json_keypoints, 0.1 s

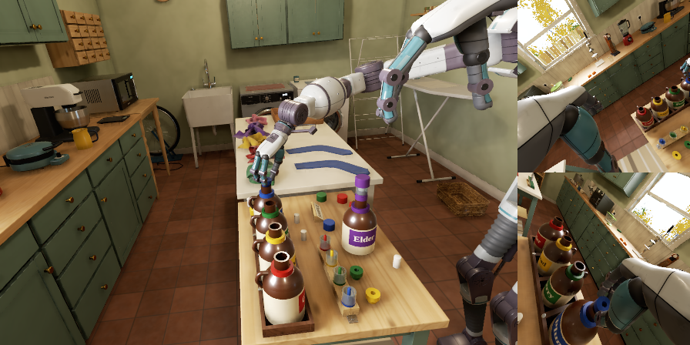R 878 -155 193, 19 0 -98, 75 65 14, 27, tips 21 32 153, 34 79 155, 8 80 154. L 650 377 550, 0 0 -100, -100 0 0, 119, tips 22 14 152, 30 -130 154, 6 -130 154. Camera 925 804 664, -2 -91 -42, -100 6 -8
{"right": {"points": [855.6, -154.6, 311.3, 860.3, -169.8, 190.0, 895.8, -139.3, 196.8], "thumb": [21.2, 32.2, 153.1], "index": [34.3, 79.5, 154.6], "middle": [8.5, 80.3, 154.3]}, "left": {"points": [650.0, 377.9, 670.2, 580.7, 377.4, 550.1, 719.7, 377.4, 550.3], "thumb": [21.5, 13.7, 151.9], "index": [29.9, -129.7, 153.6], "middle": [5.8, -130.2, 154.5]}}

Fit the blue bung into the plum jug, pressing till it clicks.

{"right": {"points": [851.3, -154.9, 310.0, 863.9, -165.2, 190.0, 888.3, -144.2, 195.1], "thumb": [23.2, 55.9, 146.2], "index": [32.0, 67.1, 150.8], "middle": [8.2, 69.3, 150.3]}, "left": {"points": [650.4, 378.0, 670.1, 581.0, 377.6, 550.0, 720.0, 377.6, 550.2]}}
